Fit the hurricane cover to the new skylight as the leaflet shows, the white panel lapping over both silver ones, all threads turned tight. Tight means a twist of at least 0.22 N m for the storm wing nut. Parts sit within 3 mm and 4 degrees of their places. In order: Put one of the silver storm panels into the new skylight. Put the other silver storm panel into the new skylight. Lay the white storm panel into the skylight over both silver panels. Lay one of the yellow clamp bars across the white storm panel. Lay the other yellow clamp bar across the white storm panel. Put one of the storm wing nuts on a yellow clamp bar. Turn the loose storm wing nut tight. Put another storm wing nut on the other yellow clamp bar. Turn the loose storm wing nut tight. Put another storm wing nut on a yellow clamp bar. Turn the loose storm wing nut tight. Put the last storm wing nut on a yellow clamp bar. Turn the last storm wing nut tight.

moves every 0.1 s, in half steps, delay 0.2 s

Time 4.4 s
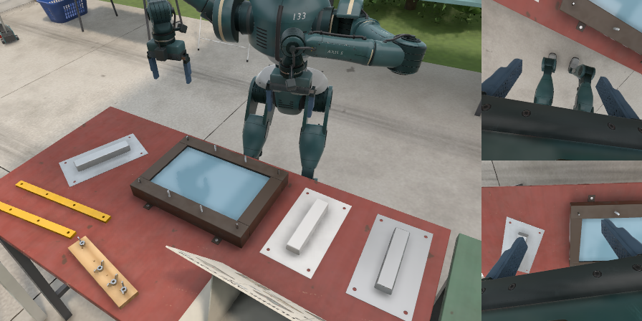C542 R438644516501600500594499465110e417575587 L530655476501600501406500534110e604611473

hold
R500506500 L500506500
R500520500e500518500 L500520500e500518500
R500536500e500536500 L500536500e500536500
R500546500e500544500 L500546500e500546500
R500548500e498544500 L500548500e500546500
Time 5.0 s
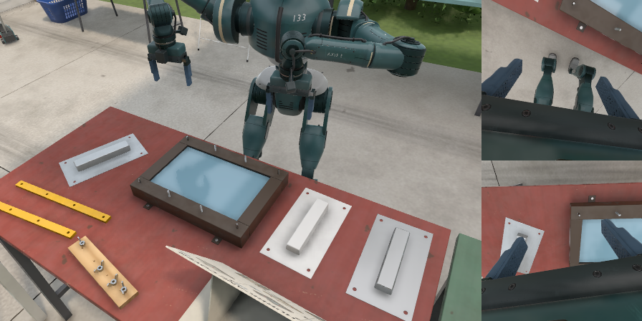C542 R438648516501600500594499465110e417579587 L530659476501600501406500535110e604615473

R500546500e498542500 L500546500e500544500
R500538500e500540500 L500538500e500538500
R500524500e504536503 L500524500e500530500
hold
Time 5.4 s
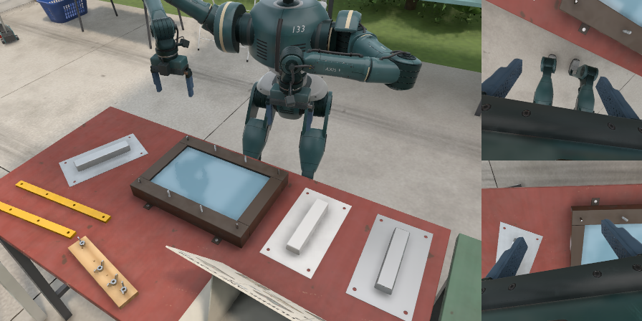C542 R438657516501600500594499465110e417587587 L530668476501600501406500535110e604622472

R500500500
hold
hold
hold
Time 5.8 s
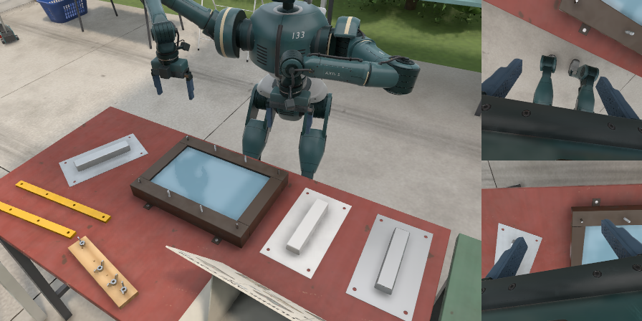C542 R438659516501600500594499465110e418591587 L530670476501600501406500535110e604626473

B503500498
B513499488
B529497474
B543496463
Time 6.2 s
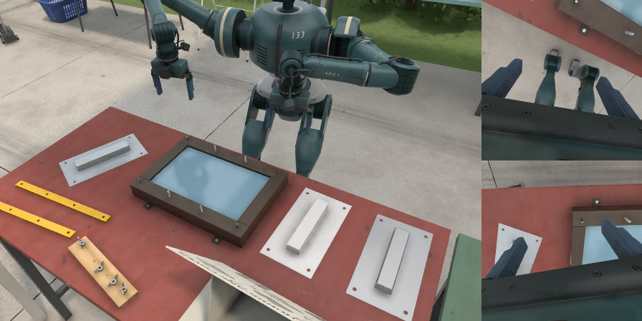C542 R437659516501600499594499465110e417591587 L529670476500600500406500535110e603626472

B550495458
B547495459
B537496467
B522498481
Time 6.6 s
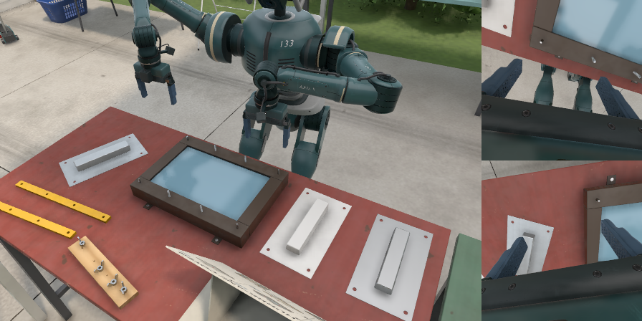C542 R420659510501600500588499453110e409591584 L506670458501600501412500547110e579626446

hold
hold
hold
hold
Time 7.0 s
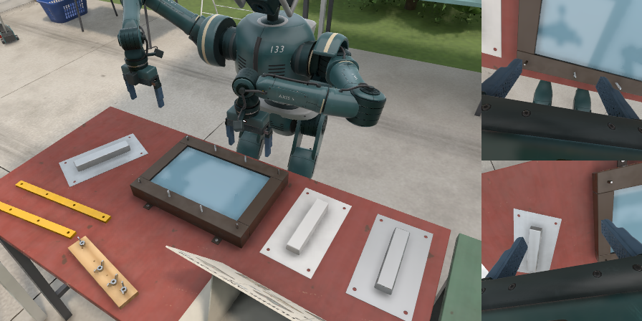C542 R415659509501600500587499450110e407591583 L499670454501600501413500550110e571626439

hold
hold
hold
hold
R496498501500502500500
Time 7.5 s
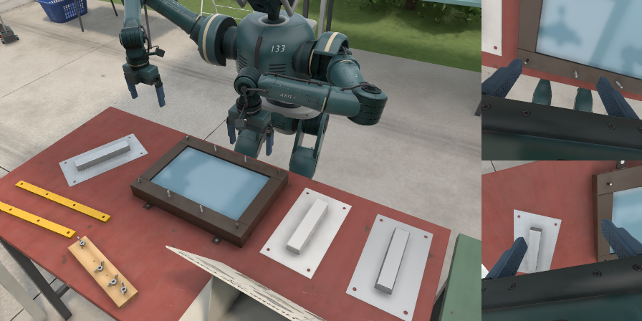C542 R416659509501600500587499450110e407591583 L500670455501600501413500550110e572626439

R491496505500504500500
R484494510498506500500
R478492512496510499500
R473490518496514499500e502506527
R468488523498516500500e505504531
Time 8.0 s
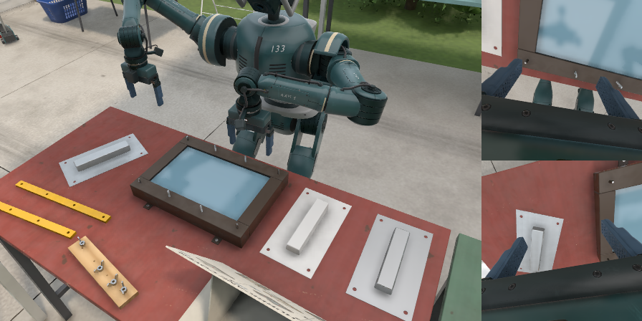C542 R414658510501600499585499448110e407592585 L500670455501600501413500550110e572626439

R465488527496518499500e502512535
R463488530496520499500e499518540
R460490534494522497500e501522543
R460494536495522495500e501528545
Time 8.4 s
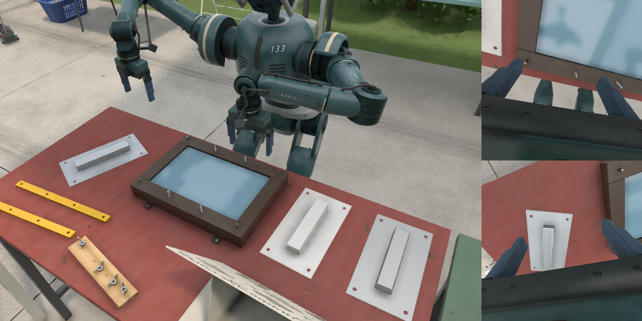C542 R406656516501600495577496437110e407595594 L500670455501600501413500550110e572626439

R461496538495522493500e499536544
R463500540495524491500e497540542
R467506539496524489500e497544540
R472512536494522487500
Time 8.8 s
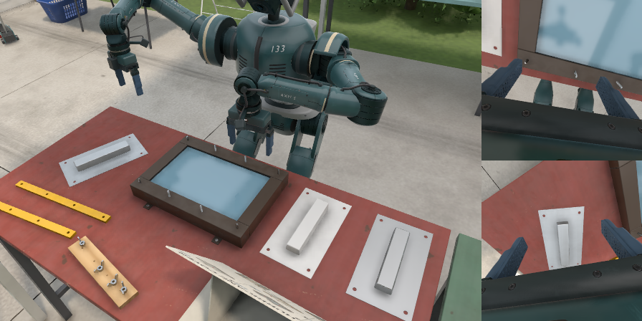C542 R397654524505599490565490425110e407603604 L500670455501600501413500550110e572626439

R477518531494518485500
R482522525497516483500e490558521
R487526518499514484500e488564514
R492530511499512482500e487562506
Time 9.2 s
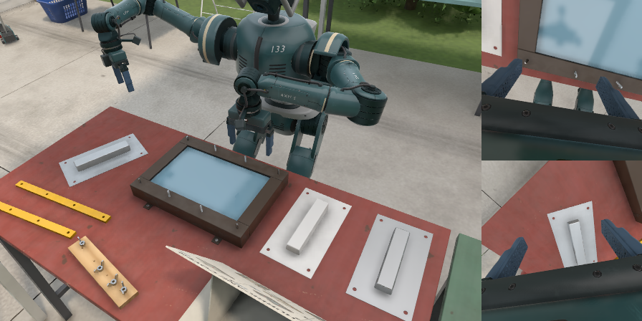C542 R391657531514598484551480417110e405615611 L500670455501600501413500550110e572626439

R500530502499508482500e485562495
R506530491499504482500e480564485
R509528481501500484500e480560474
R512526474502498486500e480554464
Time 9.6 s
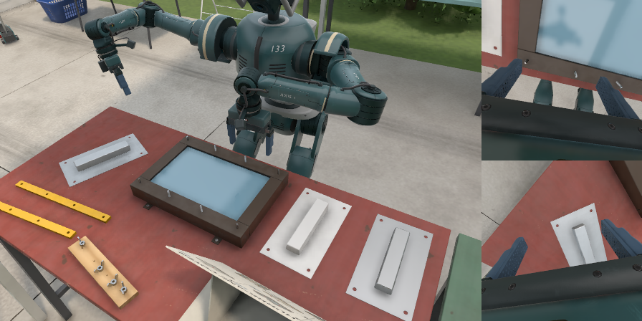C542 R390663533526595481541472413110e402629610 L500670455501600501413500550110e572626439

R513522468504494487500e479546456 Le500500502
R512516462506492491500e476536449
R511510457505492497500e480524448
R507506457506492501500e482514448
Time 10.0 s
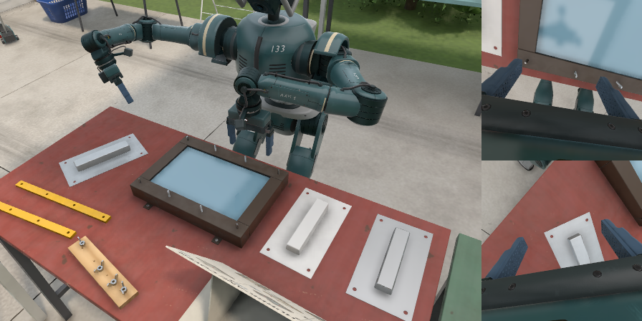C542 R392668528536592484540469414110e399638604 L500670455501600500413500550110e572626439

R503502456506492503500e484502449
R497500455505492509500e486496449
R491498456504492513500e488490449
R487494459504494513500e491486456
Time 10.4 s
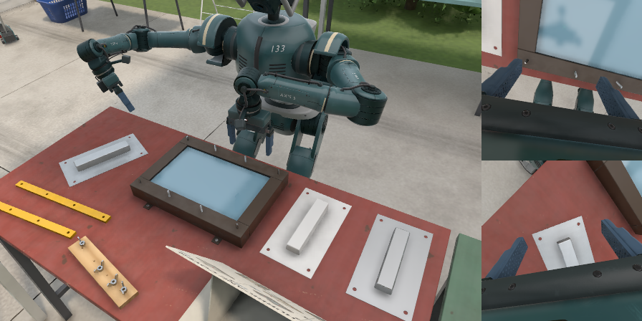C542 R394670518537592490545473415110e395641592 L500670455501600500413500550110e572626439

R484490463504496515500e492476462
R482488464503496517500e493474466
R479484468501498518500e497472467 Le500500500
R478482472503498519500e499474469
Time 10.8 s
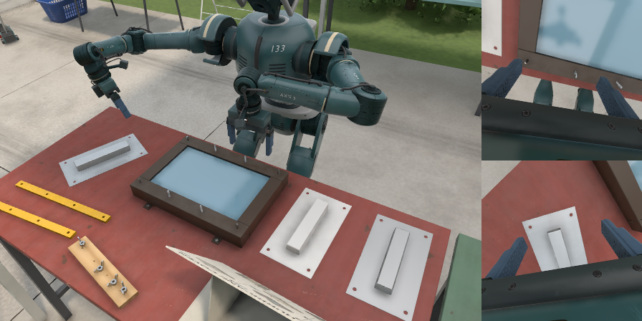C542 R391668509528596495552480417110e393637582 L500670455501600500413500550110e572626439

R477480478503498517500e500472474
R479480480503498517500e502468478
R480480485501500516500e502472486
R482482487502500514500e502476486
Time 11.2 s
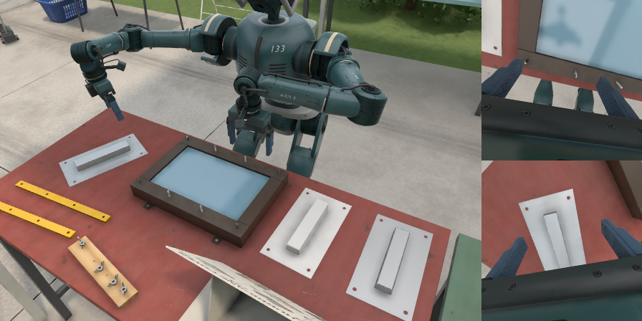C542 R387665503516599498555489417110e392631575 L500670455501600501413500550110e572626439

R483484491502500512500e502478486
R487486492500500510500e502482488
R489488494501502508500e503486496
R492490497501502506500
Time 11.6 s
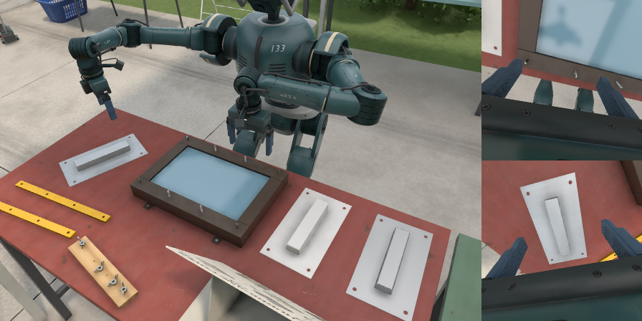C542 R382660500504600500556498417110e393625571 L500670455501600501413500550110e572626439

R496494497
hold
hold
hold
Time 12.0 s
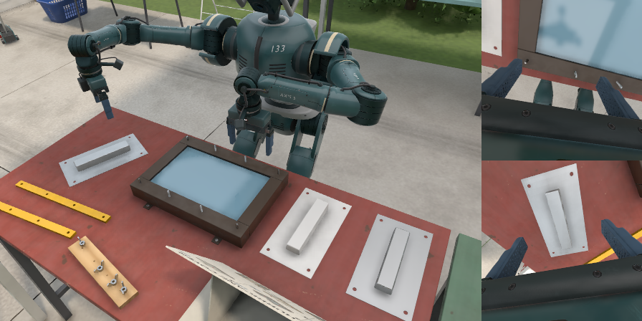C542 R381658499500600500555500417110e393623571 L500670455501600500413500550110e572626439

R486520498500500500460 L519502483
R473544493500500500460 L542506466
R461566489500498500460 L561508449
R456578487500498500464 L573510439
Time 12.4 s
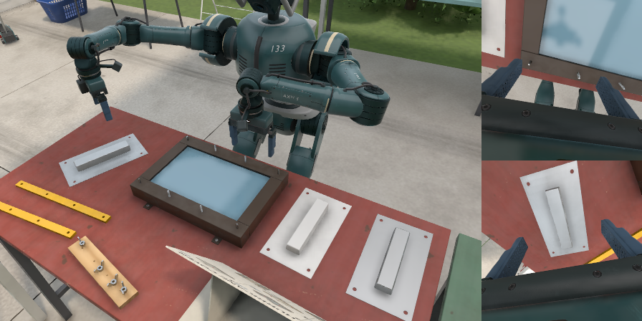C542 R378663498500600500555500417101e393625570 L504671451501600500413500550110e577627439

R457586489 L578510434
R463590492 L580510432e578508521
R473590493 L583510431e571508524
R481586495 L582510433498502500500e568508528
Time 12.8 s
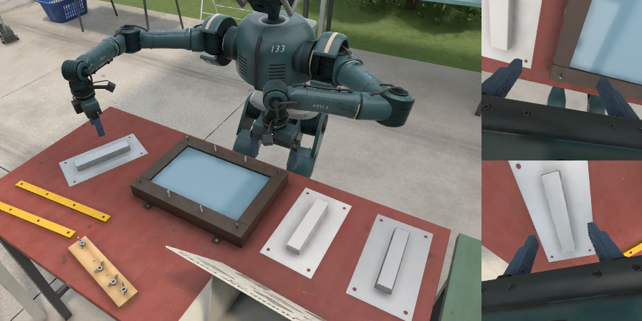C542 R369681496501600500556500417065e393631567 L521673437500600501413500550110e594630443

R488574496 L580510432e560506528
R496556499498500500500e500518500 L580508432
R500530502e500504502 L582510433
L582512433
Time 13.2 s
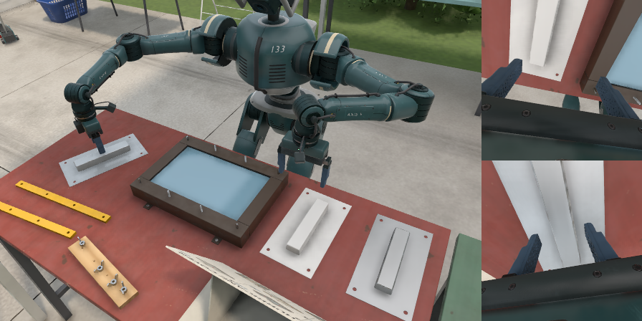C542 R366696495501600500556500417065e393636565 L536675424500600500414500551110e605632448

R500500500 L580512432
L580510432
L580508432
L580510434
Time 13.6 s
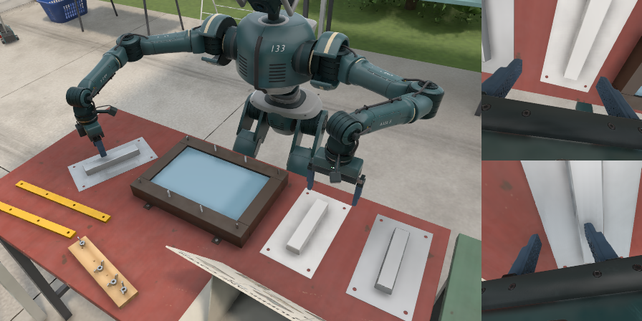C542 R366699495501600499556499417065e393636565 L554677409500600501414499551110e614633453

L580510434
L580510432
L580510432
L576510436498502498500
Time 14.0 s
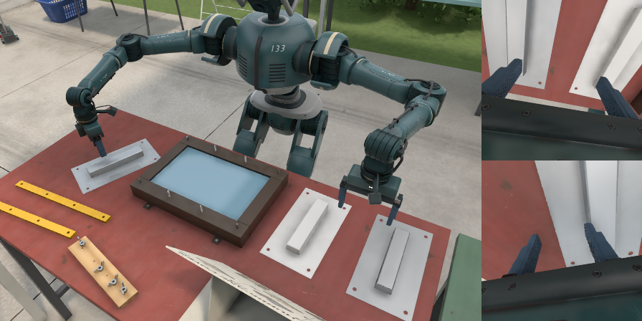C542 R366698495501600499556499417065e393636565 L574680393499600501414499550110e616634454

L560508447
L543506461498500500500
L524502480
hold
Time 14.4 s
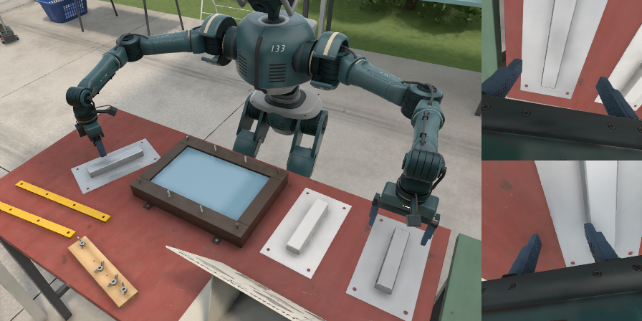C542 R366698495501600499556499417065e393636565 L588681381500600500414500551110e612635452

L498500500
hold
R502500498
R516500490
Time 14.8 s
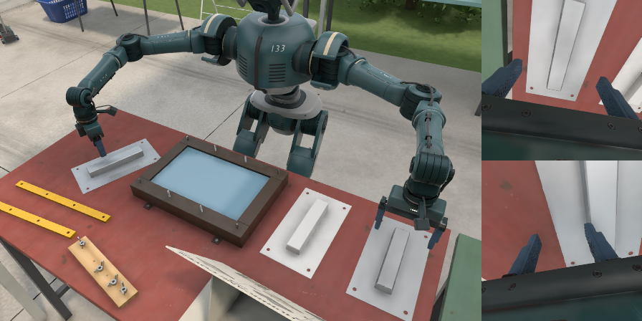C542 R366698495501600499556499417065e392636565 L589682381500600500414500551110e612635452

R534500479 L500500500
R546502469
R552502466500498500500
R548500469
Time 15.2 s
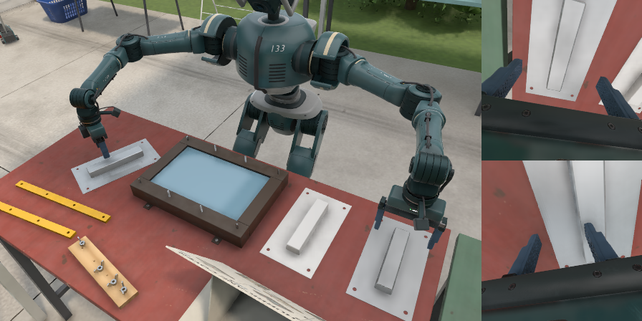C542 R372699491501600499556499417065e393636563 L589682381500600500414500551110e612635452

R538500478
R520500487
hold
R500500500
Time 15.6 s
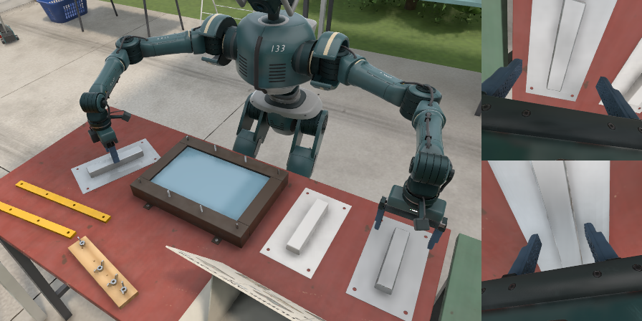C542 R380699486500600500556499417065e393636560 L589682381500600500414500551110e612635452

hold
R500502500500500500493
R500510500
R500520500500500500488
R500526500
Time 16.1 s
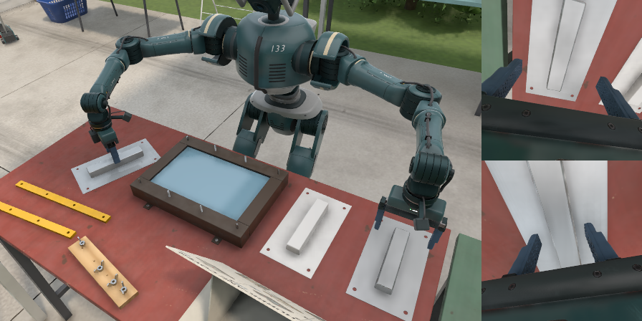C542 R380700486501600499556499417057e393637560 L589682381500600500414500551110e612635452

R500526500
R500524500
R500522500
R500514500
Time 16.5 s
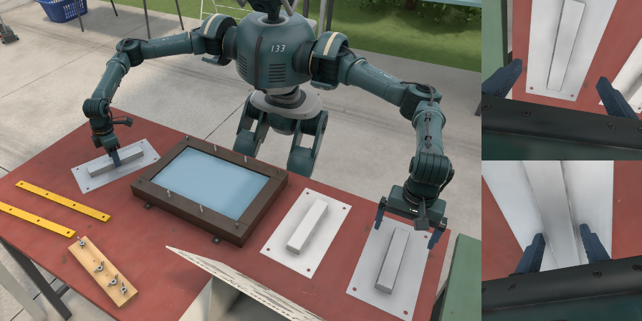C542 R380705486501600499556499417053e393639559 L589682381500600500414500551110e612635452

hold
hold
R500500500500500500460
R500500500500500500460
R500500500500500500460
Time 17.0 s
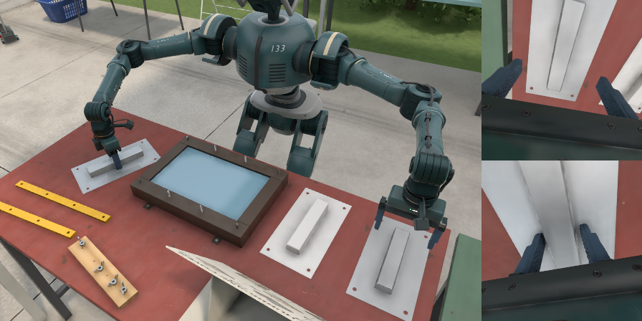C542 R380707486501600499556499417052e393640559 L589682381500600500414500551110e612635452

R500500500500500500490
R500500500500500500490
R500500500500500500490
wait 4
R500476500
R500450500
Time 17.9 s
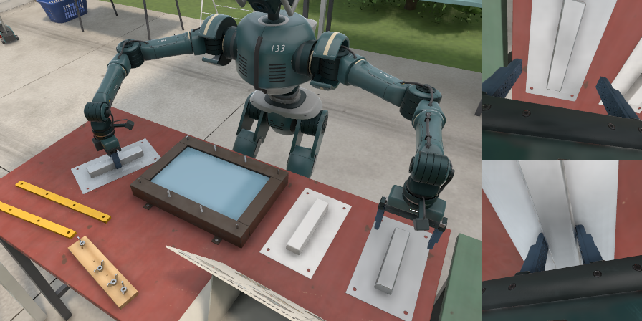C542 R380707486501600499556499417041e393640559 L589682381500600500414500551110e612635452

R500422498
R505406497
R519406493500496500500e502462502
R541418487500492500500e503464494 Le500492502
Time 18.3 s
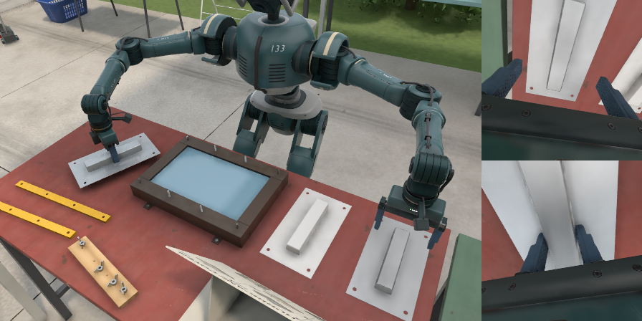C542 R380698486501600499556499417041e393636560 L589682381500600500414500551110e612635452

R568450479500488500500e504476487
R588480472500484500500
R594498469500482500500
R597500467500480500500
